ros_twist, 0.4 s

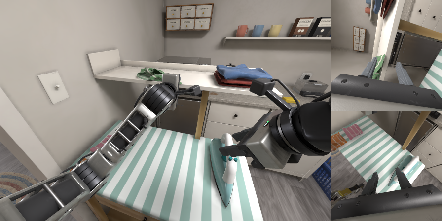R 374 -99 1149, 51 35 -79, 75 -63 20, 49. L 597 69 1201, 97 -11 -19, -19 2 -98, 52. Base. Head 12 32. Camera 128 18 1379, 83 17 -52, 20 -98 0

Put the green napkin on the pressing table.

right_twist: {linear: {x: 0.000, y: 0.000, z: 0.000}, angular: {x: 0.00, y: 0.00, z: 0.00}}
right_gripper: {position: 0.049}
left_twist: {linear: {x: 0.023, y: 0.004, z: -0.002}, angular: {x: 0.01, y: 0.08, z: 0.04}}
left_gripper: {position: 0.052}
cmd_vel: {linear: {x: 0.000, y: 0.000}, angular: {z: 0.000}}
head: {pan: 0.00, tilt: 0.00}
